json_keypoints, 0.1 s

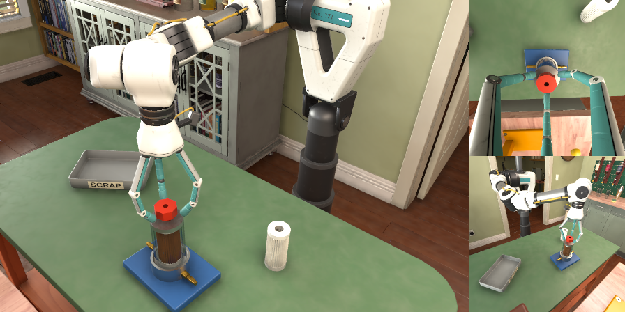R 645 37 193, 0 0 -100, 49 87 0, 54, tips 0 -33 199, 29 17 200, -29 17 200. Camera 1010 551 744, -61 -56 -56, -69 73 2
{"arm": {"points": [644.9, 36.9, 313.5, 626.5, 4.4, 193.5, 662.7, 69.4, 193.4], "thumb": [0.0, -33.3, 199.1], "index": [29.2, 16.9, 199.7], "middle": [-29.2, 17.2, 199.6]}}

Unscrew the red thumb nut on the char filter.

{"arm": {"points": [644.7, 36.9, 313.7, 628.0, 7.2, 193.7, 660.9, 66.8, 193.7], "thumb": [0.0, -29.3, 200.1], "index": [24.2, 13.9, 199.7], "middle": [-25.1, 14.2, 199.6]}}
